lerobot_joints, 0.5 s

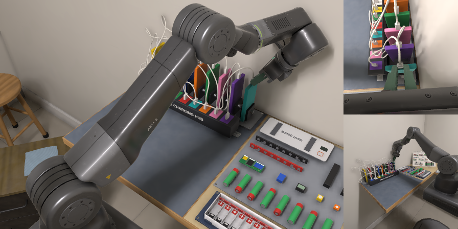R joints 14 65 32 34 92 -105, 744 -97 174, 1 58 -82, 100 -1 0, 11. Torso joints 528. Base. Camera -119 -424 836, 58 46 -67, 60 -80 -2
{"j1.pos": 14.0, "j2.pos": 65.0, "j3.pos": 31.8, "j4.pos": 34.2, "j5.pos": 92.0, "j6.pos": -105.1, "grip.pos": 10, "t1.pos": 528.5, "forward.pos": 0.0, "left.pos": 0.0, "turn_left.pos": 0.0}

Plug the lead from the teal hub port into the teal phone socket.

{"j1.pos": 13.8, "j2.pos": 66.0, "j3.pos": 32.2, "j4.pos": 33.9, "j5.pos": 90.8, "j6.pos": -105.6, "grip.pos": 6, "t1.pos": 527.8, "forward.pos": 0.0, "left.pos": -0.1, "turn_left.pos": 0.0}
